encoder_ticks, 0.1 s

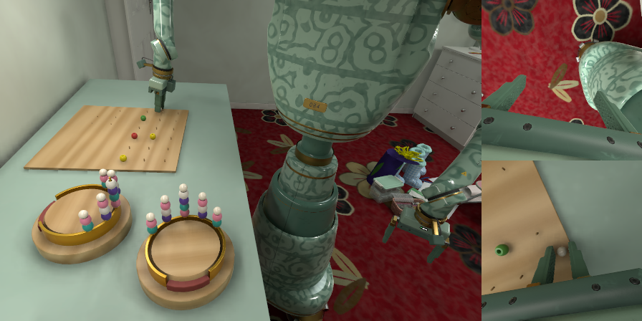R joints 6 101 -75 112 42 -29 132, 148 -557 843, 6 -17 -98, -92 -40 1, 23. L joints -36 35 -15 96 35 -57 37, 88 354 655, -1 1 -100, 0 -100 -1, 110. Torso joints 412. Base. Camera 803 160 1282, -72 -39 -57, -53 85 8
2122,3194,1196,3327,2529,1714,3548,23,1642,2449,1876,3141,2451,1397,2466,110,412,0,0,2048

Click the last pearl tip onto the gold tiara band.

2122,3194,1196,3327,2528,1714,3548,0,1642,2448,1876,3141,2451,1397,2466,110,412,0,0,2048
